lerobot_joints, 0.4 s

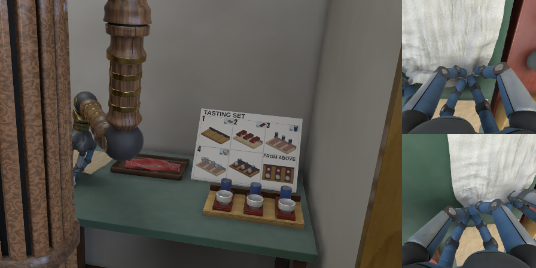R joints -12 5 -27 94 12 -90 -5, 474 116 37, 0 21 -98, 71 69 15, 0, tips 0 -4 177, 13 -1 169, 4 16 175, -12 6 179. L joints -12 -9 13 107 2 -97 -45, 468 264 21, 0 0 -100, -71 70 0, 32, tips 0 29 178, 20 0 179, 1 -23 179, -5 0 181. Torso joints 561. Base. Camera -776 -558 617, 95 14 -28, 17 -98 6
{"right_j1.pos": -12.2, "right_j2.pos": 5.2, "right_j3.pos": -27.1, "right_j4.pos": 93.6, "right_j5.pos": 11.5, "right_j6.pos": -90.4, "right_j7.pos": -4.8, "right_grip.pos": 0, "right_thumb_x.pos": 0.0, "right_thumb_y.pos": -4.1, "right_thumb_z.pos": 177.3, "right_index_x.pos": 12.6, "right_index_y.pos": -1.1, "right_index_z.pos": 168.6, "right_middle_x.pos": 3.8, "right_middle_y.pos": 15.9, "right_middle_z.pos": 175.3, "right_ring_x.pos": -11.6, "right_ring_y.pos": 5.5, "right_ring_z.pos": 178.5, "left_j1.pos": -11.7, "left_j2.pos": -9.3, "left_j3.pos": 12.8, "left_j4.pos": 106.7, "left_j5.pos": 1.9, "left_j6.pos": -97.3, "left_j7.pos": -45.5, "left_grip.pos": 16, "left_thumb_x.pos": 0.0, "left_thumb_y.pos": 28.8, "left_thumb_z.pos": 178.4, "left_index_x.pos": 20.5, "left_index_y.pos": -0.4, "left_index_z.pos": 178.9, "left_middle_x.pos": 0.8, "left_middle_y.pos": -22.7, "left_middle_z.pos": 178.7, "left_ring_x.pos": -5.4, "left_ring_y.pos": 0.1, "left_ring_z.pos": 181.4, "t1.pos": 560.6, "forward.pos": 0.0, "left.pos": 0.0, "turn_left.pos": 0.0}

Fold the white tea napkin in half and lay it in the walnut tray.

{"right_j1.pos": -12.2, "right_j2.pos": 5.2, "right_j3.pos": -27.1, "right_j4.pos": 93.7, "right_j5.pos": 11.5, "right_j6.pos": -90.5, "right_j7.pos": -4.8, "right_grip.pos": 0, "right_thumb_x.pos": 0.0, "right_thumb_y.pos": 20.8, "right_thumb_z.pos": 159.1, "right_index_x.pos": -1.0, "right_index_y.pos": 0.0, "right_index_z.pos": 159.3, "right_middle_x.pos": -0.1, "right_middle_y.pos": -14.9, "right_middle_z.pos": 153.2, "right_ring_x.pos": 27.3, "right_ring_y.pos": 0.2, "right_ring_z.pos": 147.6, "left_j1.pos": -11.7, "left_j2.pos": -9.3, "left_j3.pos": 12.7, "left_j4.pos": 106.2, "left_j5.pos": 2.0, "left_j6.pos": -97.2, "left_j7.pos": -45.5, "left_grip.pos": 2, "left_thumb_x.pos": 0.0, "left_thumb_y.pos": 1.7, "left_thumb_z.pos": 162.6, "left_index_x.pos": -18.7, "left_index_y.pos": -0.3, "left_index_z.pos": 151.2, "left_middle_x.pos": 0.3, "left_middle_y.pos": 16.0, "left_middle_z.pos": 152.0, "left_ring_x.pos": 33.8, "left_ring_y.pos": -0.2, "left_ring_z.pos": 145.1, "t1.pos": 560.2, "forward.pos": -0.1, "left.pos": -0.1, "turn_left.pos": 0.0}
